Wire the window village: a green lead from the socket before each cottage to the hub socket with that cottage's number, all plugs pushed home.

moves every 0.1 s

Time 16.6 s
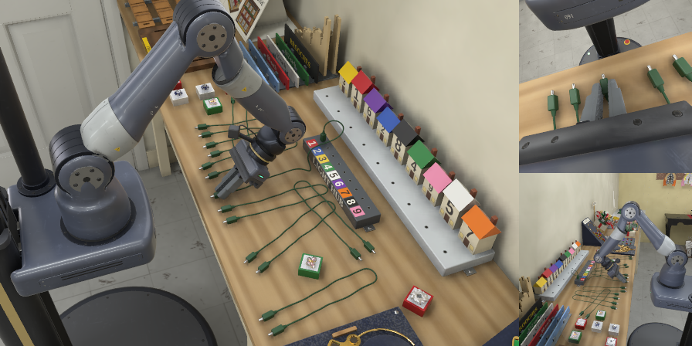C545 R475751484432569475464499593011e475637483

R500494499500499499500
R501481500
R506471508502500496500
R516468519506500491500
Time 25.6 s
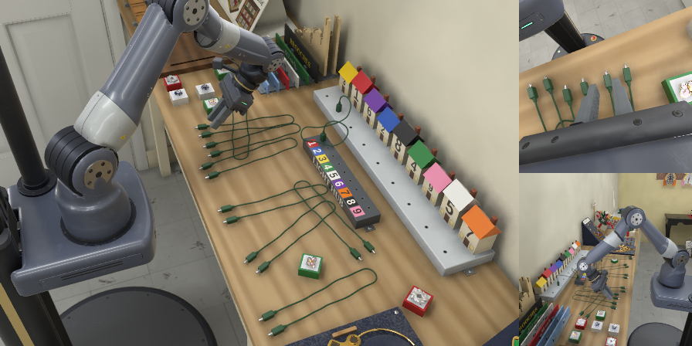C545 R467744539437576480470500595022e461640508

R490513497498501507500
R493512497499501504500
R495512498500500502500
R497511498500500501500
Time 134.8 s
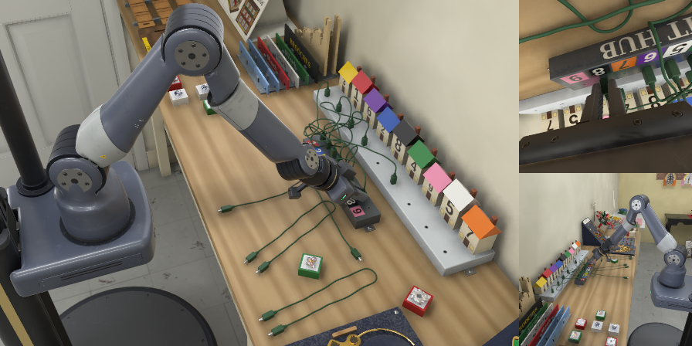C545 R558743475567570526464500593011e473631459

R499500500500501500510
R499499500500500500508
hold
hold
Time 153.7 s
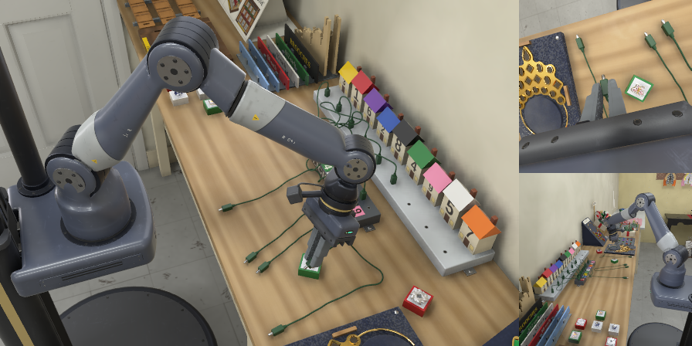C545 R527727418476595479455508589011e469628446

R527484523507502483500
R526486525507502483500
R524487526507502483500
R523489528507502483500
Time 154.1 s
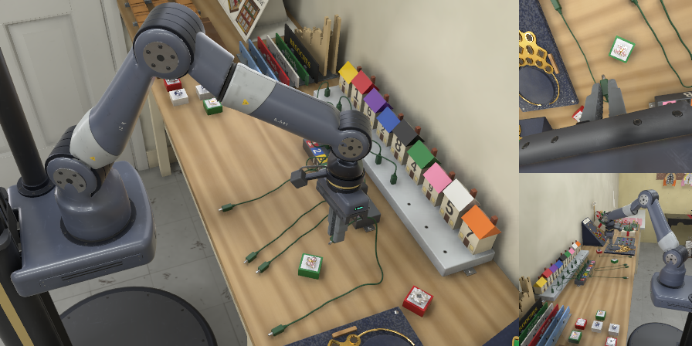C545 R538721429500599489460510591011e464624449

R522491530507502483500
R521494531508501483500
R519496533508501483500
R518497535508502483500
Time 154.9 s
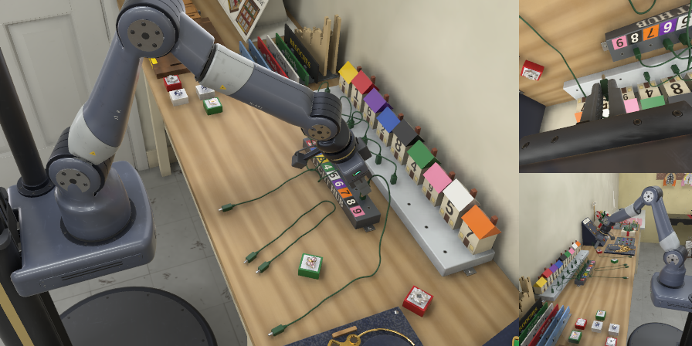C545 R555718458547587510470505595011e457619456

R514510529509501484500
R512512522508501485500
R508514512506500489500
R504513504504500493500
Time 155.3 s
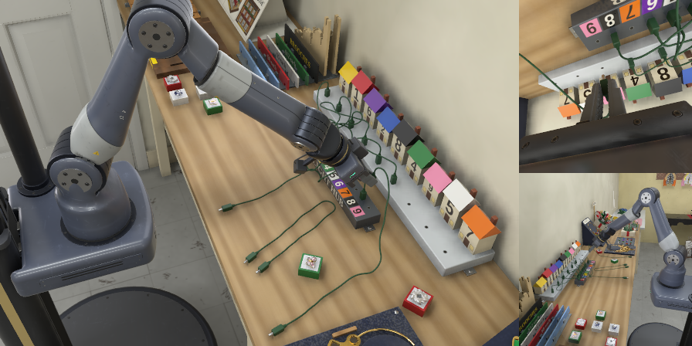C545 R560723468564574518472501596011e461621458

R501508500502501496500
R500501500
hold
hold
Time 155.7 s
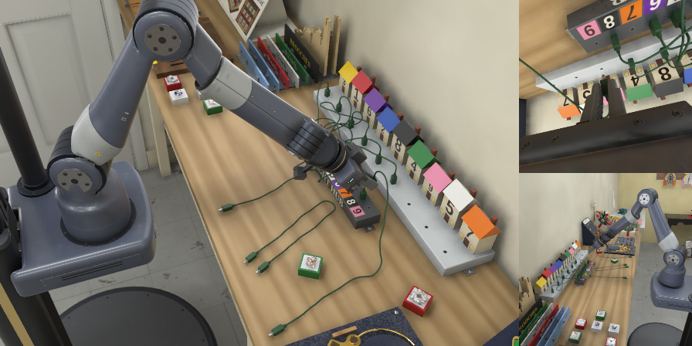C545 R561726468567572519473500596011e462622457

R500511500500499500500
R500523500
R500527500
R499524500
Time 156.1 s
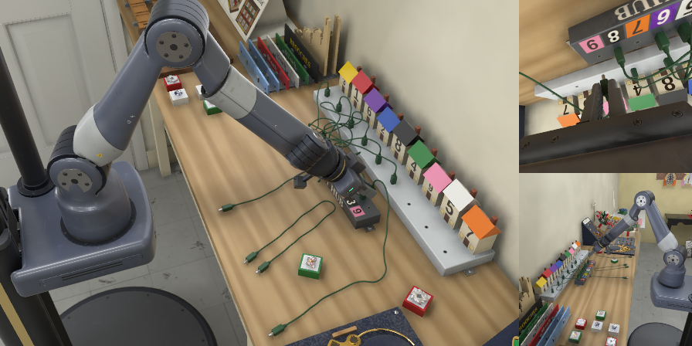C545 R561734468566572519472500596011e467626457

R499519500500500499500
R500514500
R500511500500500500500
R500512500500500501500
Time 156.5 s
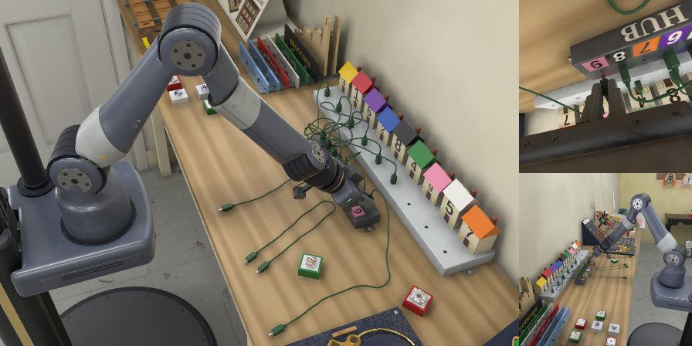C545 R561741468567572519472500596011e472630457

R499513500
R499515500499500502500
R499515500
hold
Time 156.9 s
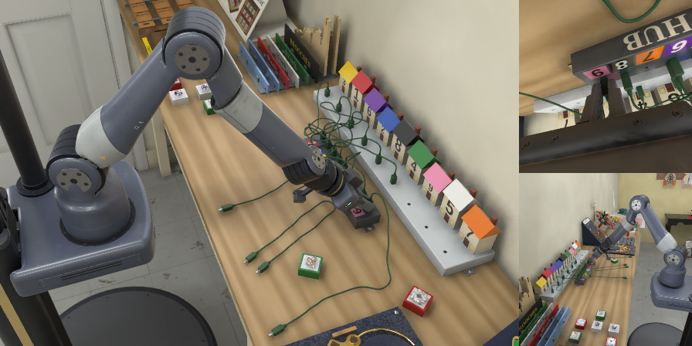C545 R561743468566572519472500596011e474631458

hold
R499505500500500501500
R499500500500500500510
R499499500500500500508
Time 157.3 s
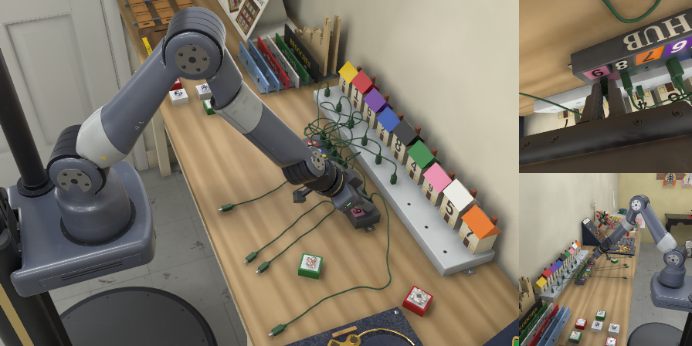C545 R561743468567572519472500596014e474631457

hold
hold
R498497499
R492487498500500501500
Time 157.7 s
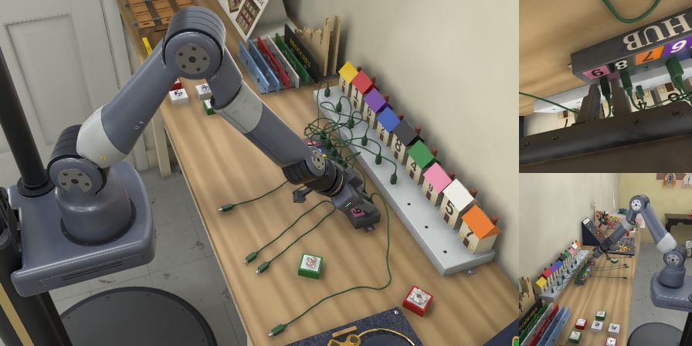C545 R561743468567572519472500596019e473631457

R487476497499500502500
R488475497498500503500
R491480497498499504500
R494483498498499504500
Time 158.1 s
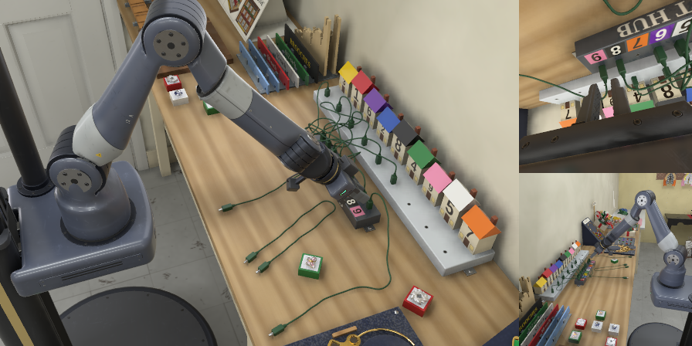C545 R556733467564575518471501596019e465624457

R494483498497500505500
R494483498497500505500
R492480495496499506500
R488475487494498511500
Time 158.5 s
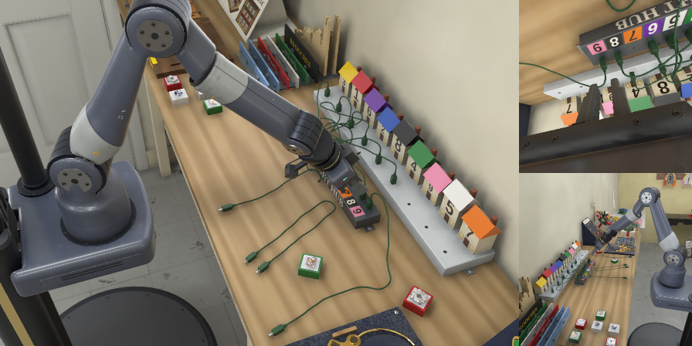C545 R554726466558580516470503595019e459620458

R483473476492498515503
R479480464490498516500
R477490458491498516500
R477496454491497516500
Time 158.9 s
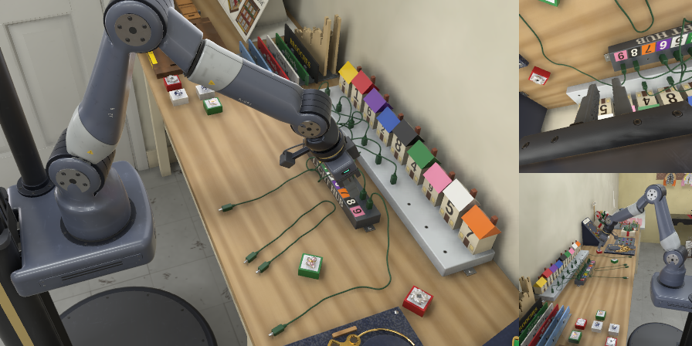C545 R546717453538592506465508593022e453617455

R476499452492497517500
R475500451492497517500
R475500452492496517500
R475500451492496517500
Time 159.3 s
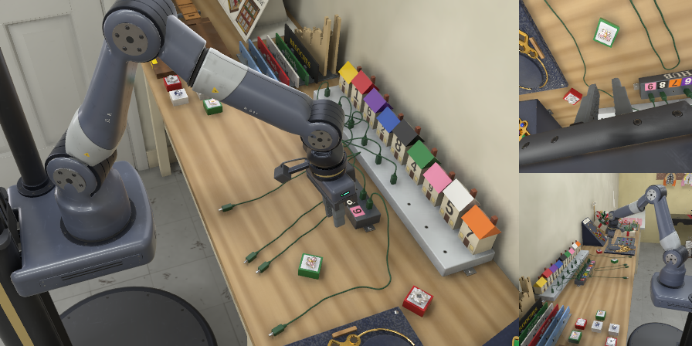C545 R536716432514599496458510590022e454618449

R476501452493497517500
R476502453493497517500
R477506455493496517500
R479513461493496518500
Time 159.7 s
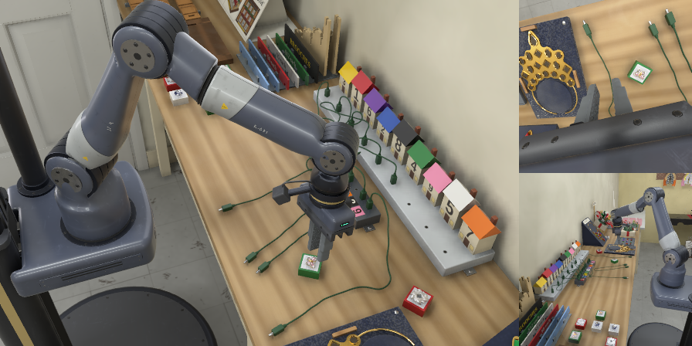C545 R526717411490598486451508587022e459622443

R483522470494497518500
R486532479494497517500
R488536485495497516500
R492533492496497513500
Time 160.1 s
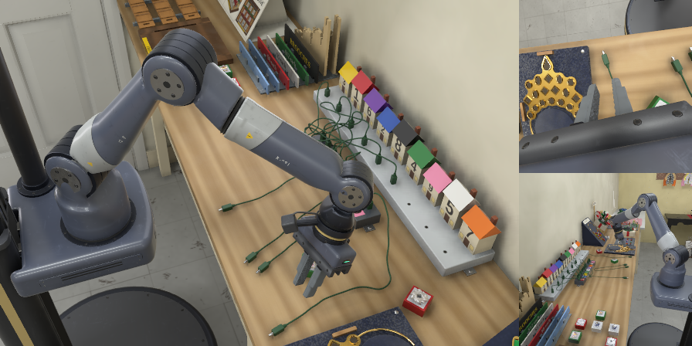C545 R520730401466591477446502584022e471632438

R496524497497498508500
R497513500
hold
R499499500500500500500
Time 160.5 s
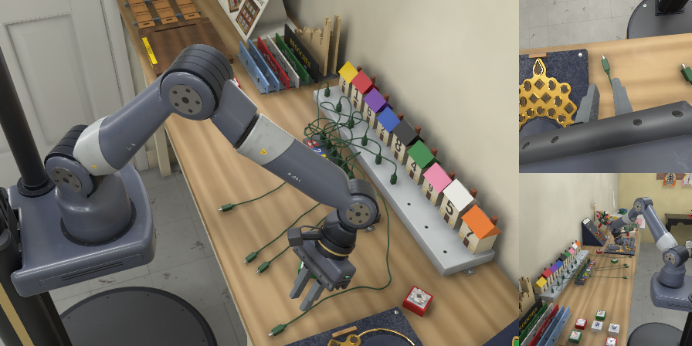C545 R518737400460588473444500583022e476636437

hold
hold
R495504498497500503500
R490509495495500507500
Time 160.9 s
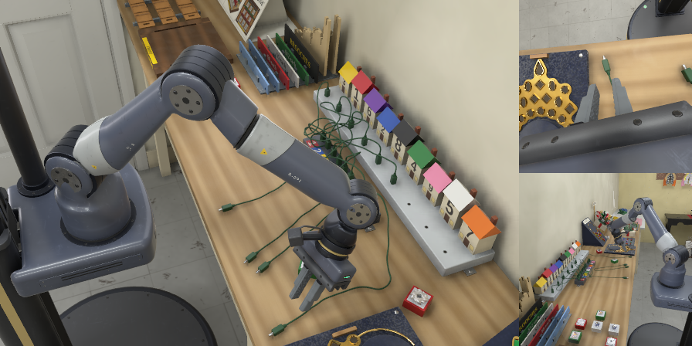C545 R518737399458587472444500583022e477637437

R487514494493500510500
R485516492492500512500
R485517493493499511500
R488516494494499509500
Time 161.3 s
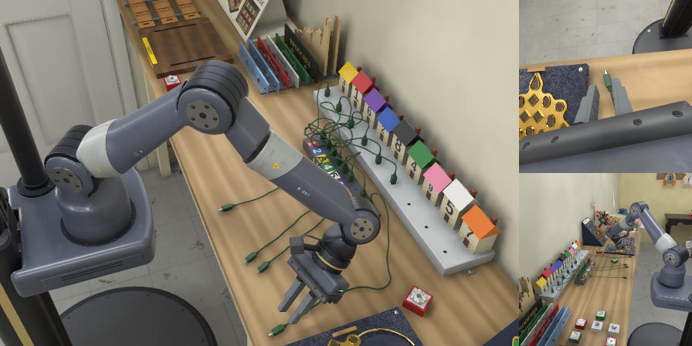C545 R512744396446575463444500583022e482644437

R491513496496500506500
R494512497497500504500
R495512497
R496511498
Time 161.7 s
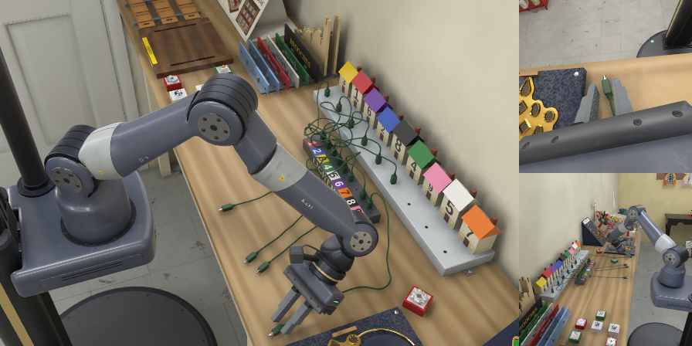C545 R509750395441570459443500582022e486650436

R497507499
hold
hold
R500501501500500500478
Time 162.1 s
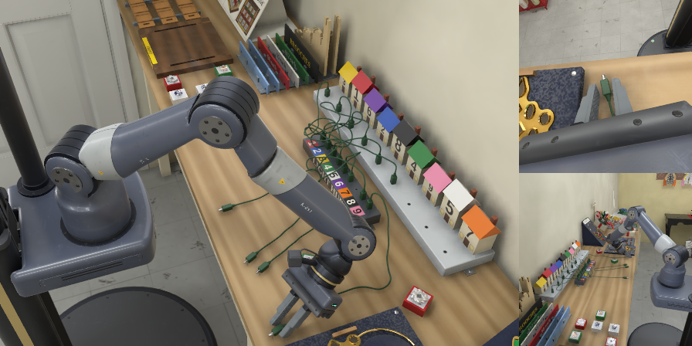C545 R509751394441569459444500583021e486650436

hold
hold
R500501499
R500493499
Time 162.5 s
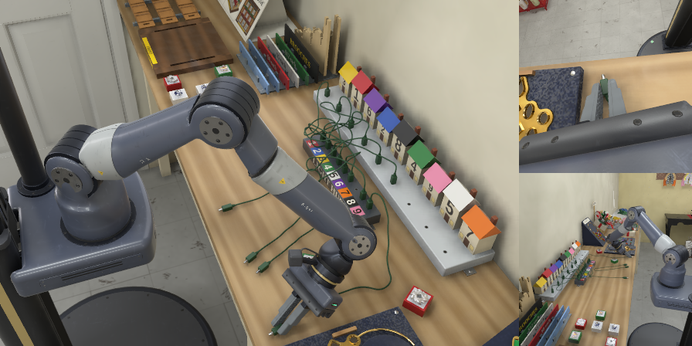C545 R509751395440569459444500583011e487651436

R500478500500500498500
R504464505501501495500
R509455511502502490500
R513453515502502486500
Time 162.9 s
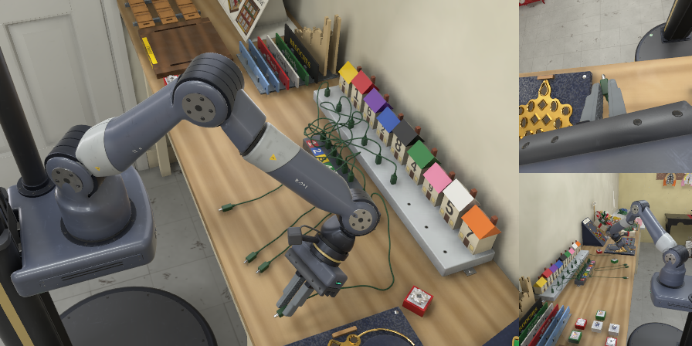C545 R512736398448576462445504584011e480641438

R517455519503503483500
R520462522504503482500
R523470524504503481500
R526478528504504481500
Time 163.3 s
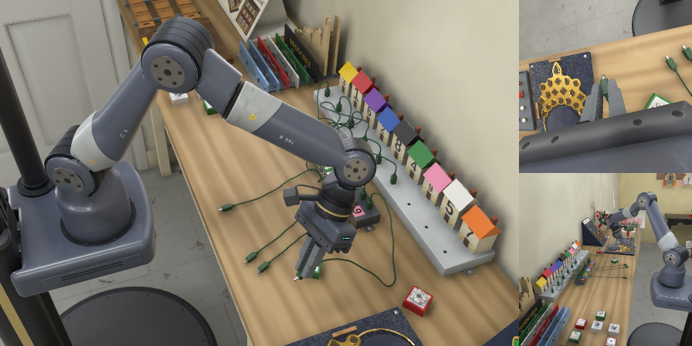C545 R521720408469590468452514586011e468628444

R529486531504504482500
R532492533505504482500
R534497535505504482500
R535499536506504481500
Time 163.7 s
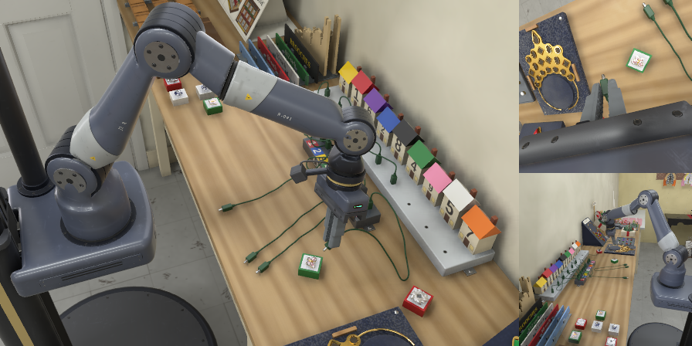C545 R536718423492597476462519590011e465625449

R535500536506503482500
R535500537506503482500
R536501537506504482500
R535500536507504482500
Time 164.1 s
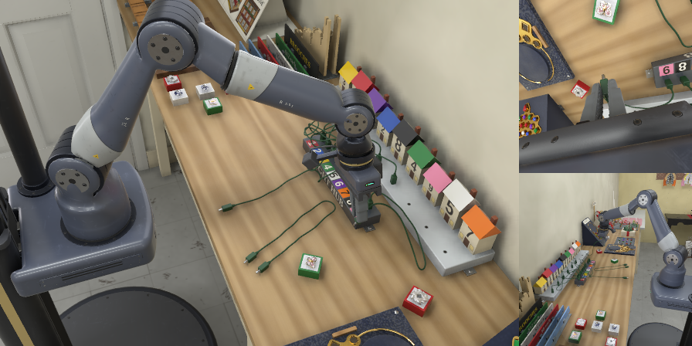C545 R551718439517597485473520594011e465624453

R535500536508504482500
R535500536508503482500
R536500537508503482500
R535500536508504482500
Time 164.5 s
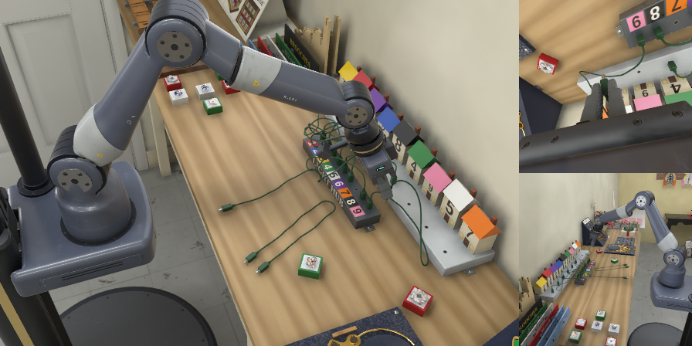C545 R567718455541591494483514598011e467626458

R535501536508504483500
R533504534509503483500
R531507530509502483500
R524513522508502485500
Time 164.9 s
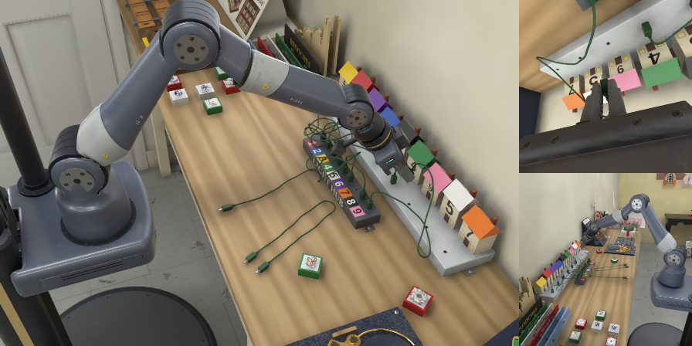C545 R581720469562578503490504599011e472629462

R516518513507502487500
R508516505504501491500
hold
hold
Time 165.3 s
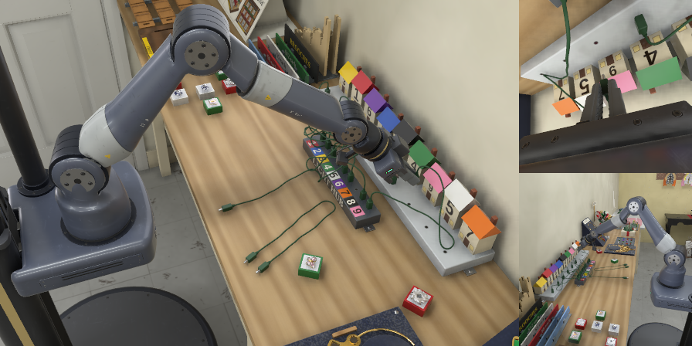C545 R584725471570571505492500600011e475633463

hold
hold
R499512499
R499525500
R499529500501500500500
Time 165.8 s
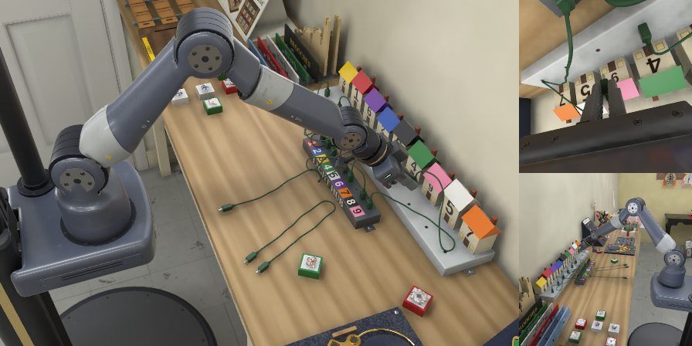C545 R584731471569572505492500600011e478635463

R499524500
R498518499
R498514499
R499512500500500501500
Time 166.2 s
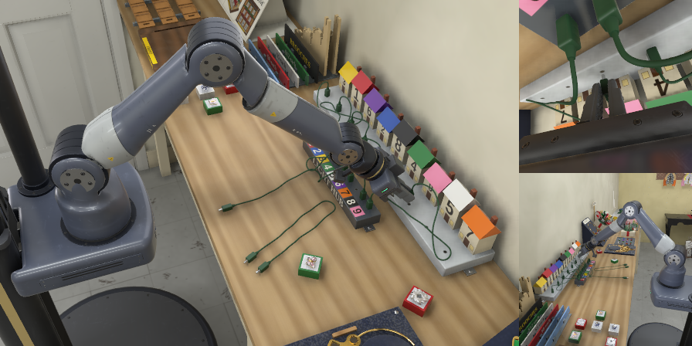C545 R584740471570572506492500600011e481640463

R500513500
R499515500500500502500
R499518500500500503500
R499516500
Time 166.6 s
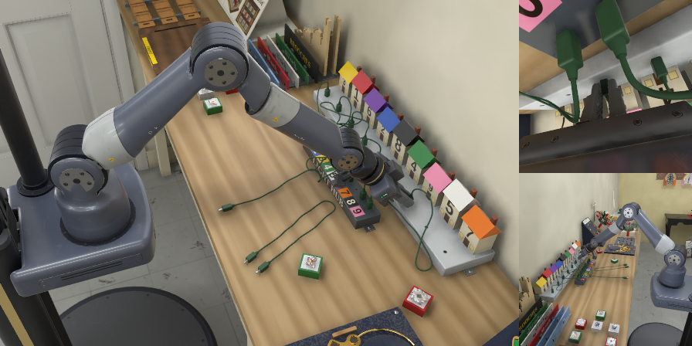C545 R584743471570572506492500600011e483642464

hold
hold
R499507500500500502500
R499501500500500501510
R499500500500500501508
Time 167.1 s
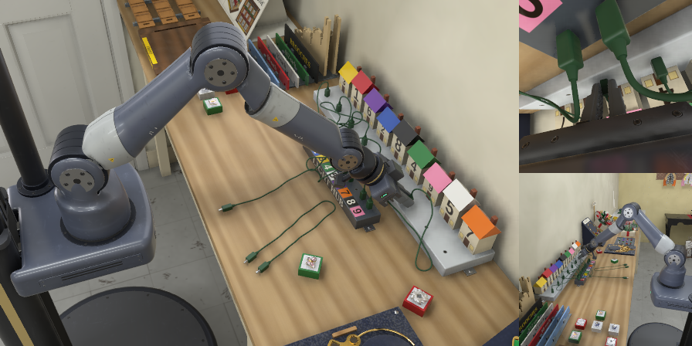C545 R584743471570571506492500600011e483642464

R499499500
R499498500500500500500
R498496500
R492487499
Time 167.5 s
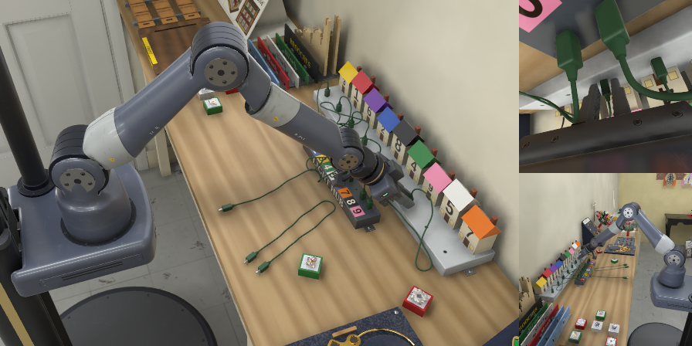C545 R584743471569572506492500600019e483641464

R486474499499500502500
R484461498496498506500
R484456498492496510500
R481457496490495513500
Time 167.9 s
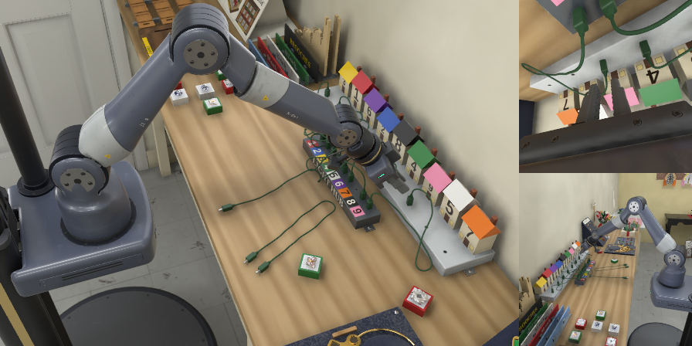C545 R578728471563577503489505599019e474631463

R476466494490495514503
R469476491491495514500
R462486489491494515500
R457493486491494515500
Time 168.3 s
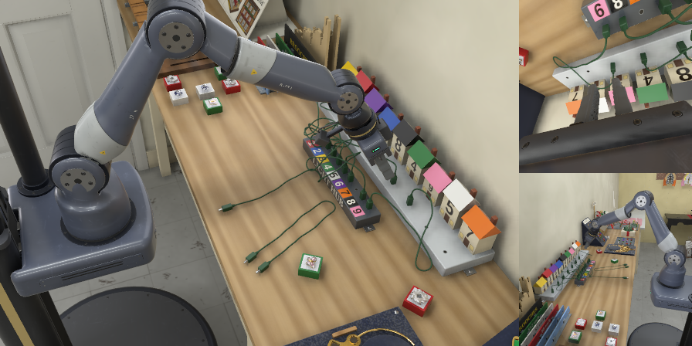C545 R566717467546589496478516596022e465624463

R453497484492494516500
R452499484492494516500
R452500485492493515500
R452501485493493515500
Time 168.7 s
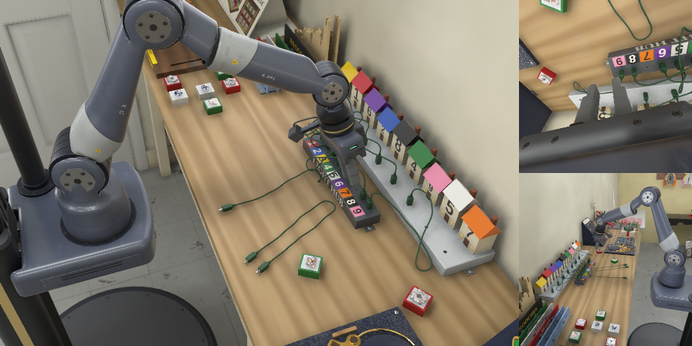C545 R546716461526596488465521591022e456619462

R451501484493494517500
R452500484494494517500
R452500485494493516500
R453502485495493517500
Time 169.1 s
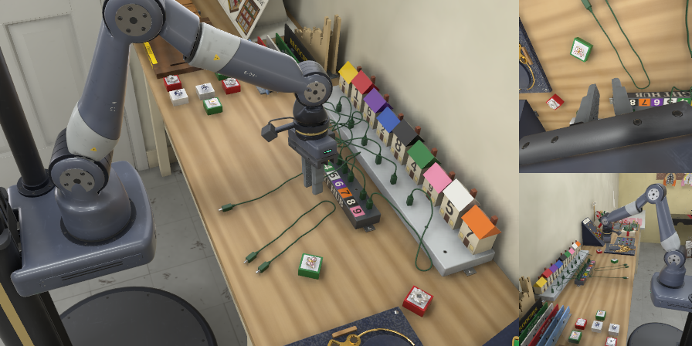C545 R525716454505598480451520585022e450615461

R457505485495493517500
R464513486495493517500
R469521489496494517500
R477529490496494517500
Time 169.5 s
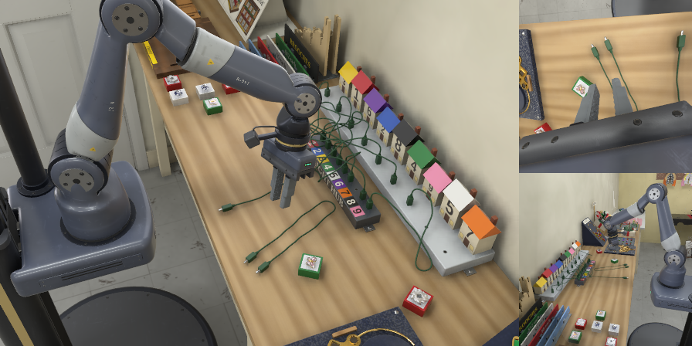C545 R508722448482595473438511578022e451616460

R485534492497494516500
R491533494498495514500
R495526496499497509500
R497515498499498505500
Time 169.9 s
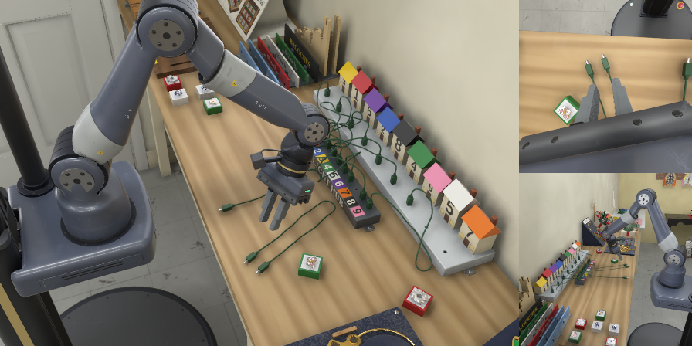C545 R504735446466588467432501573022e464623461

hold
hold
hold
R496504496497500502500
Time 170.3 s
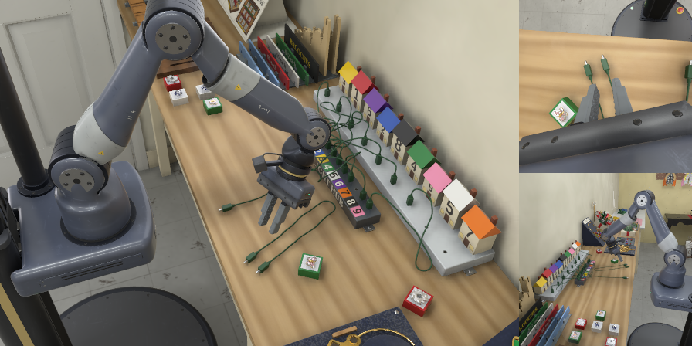C545 R504736445465588467431500572022e465624461

R491510493494499506500
R488514490491498509500
R486516488490498510500
R487517489491498509500
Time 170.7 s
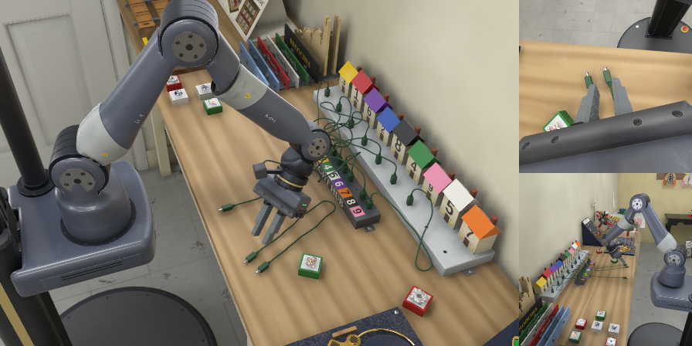C545 R499742441456578456429500571022e472630463

R489516492493499507500
R492514494495499505500
R494512495497499503500
R496512496498500502500
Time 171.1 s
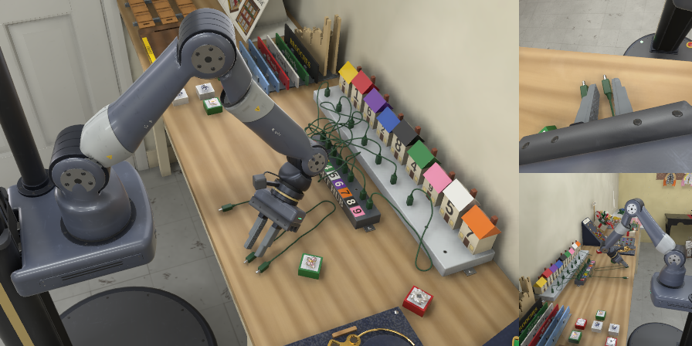C545 R495748438451570449428500569022e478636465

R497511498
R499507499
hold
hold
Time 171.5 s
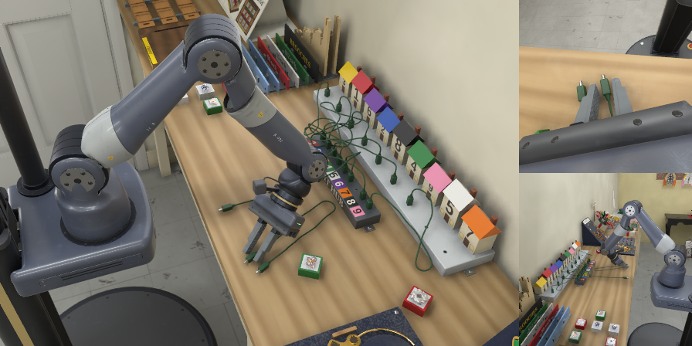C545 R495751438450569448428500570022e480638465

R499502499500500499478
hold
hold
hold
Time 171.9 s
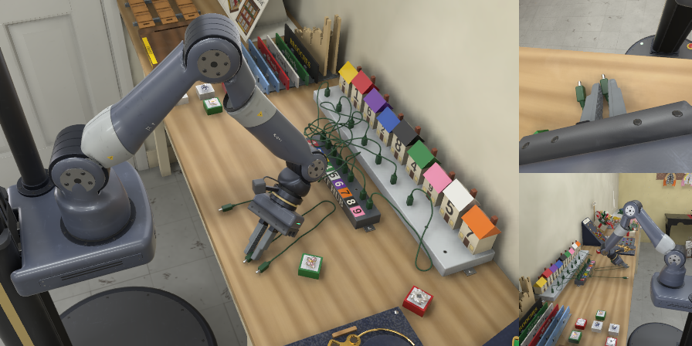C545 R495751438450569448428500570011e480638465

hold
hold
R500494499
R501479499501500498500
R504465503502501494500
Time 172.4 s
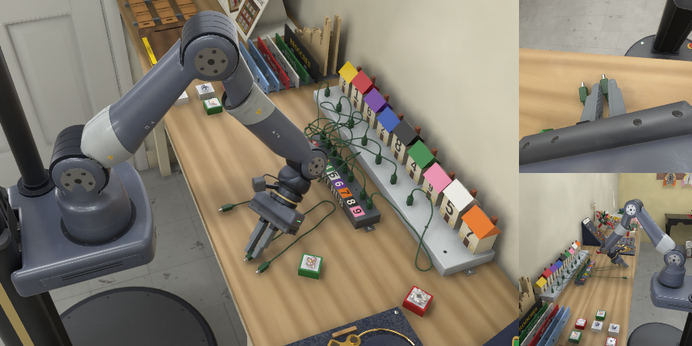C545 R495747438451570449428501570010e478636464

R509458507503502488500
R512459510504503485500
R514464510505503483500
R515470511506504482500
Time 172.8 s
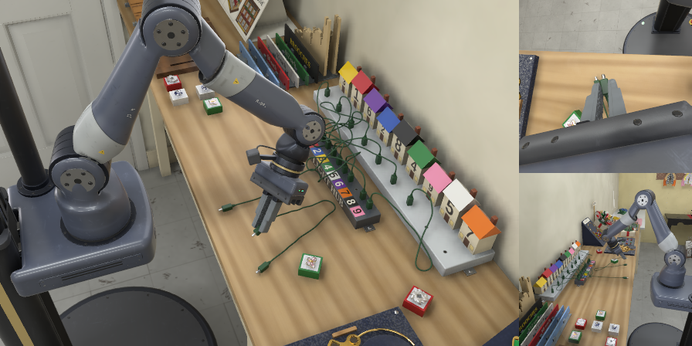C545 R500731442465582455432511573011e462622463

R517473513506504482500
R519477514507504482500
R521481515507504483500
R522485516507505483500
